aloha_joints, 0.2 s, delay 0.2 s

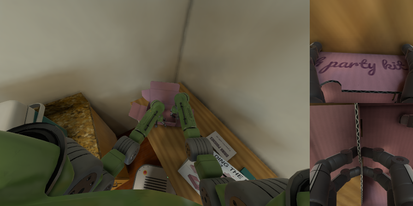R joints -13 3 50 39 32 -105 -44, 563 -93 50, 10 0 -100, 0 100 0, 0, tips 18 -9 146, 18 6 142, -18 7 140, -18 -7 140. L joints -20 -9 54 44 34 -107 -34, 483 56 14, 2 0 -100, -4 100 0, 126, tips 19 74 146, 18 -73 147, -18 -74 147, -18 74 147. Torso joints 779. Base. Camera 102 12 817, 59 10 -80, 16 -99 0
[-0.342, -0.158, 0.943, 0.771, 0.585, -1.864, -0.598, 1.00, 0.019, 0.074, 0.146, 0.018, -0.073, 0.147, -0.018, -0.074, 0.147, -0.018, 0.074, 0.147, -0.225, 0.058, 0.865, 0.686, 0.556, -1.835, -0.771, 0.00, 0.018, -0.009, 0.146, 0.018, 0.006, 0.142, -0.018, 0.007, 0.140, -0.018, -0.007, 0.140, 0.779, 0.000, 0.000, 0.000]

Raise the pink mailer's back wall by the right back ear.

[-0.336, -0.134, 0.920, 0.744, 0.591, -1.856, -0.605, 1.00, 0.019, 0.074, 0.146, 0.018, -0.073, 0.147, -0.018, -0.061, 0.151, -0.018, 0.056, 0.152, -0.224, 0.080, 0.835, 0.668, 0.548, -1.812, -0.783, 0.00, 0.018, -0.003, 0.145, 0.018, 0.004, 0.142, -0.018, 0.009, 0.144, -0.018, -0.010, 0.144, 0.778, 0.000, 0.000, 0.000]
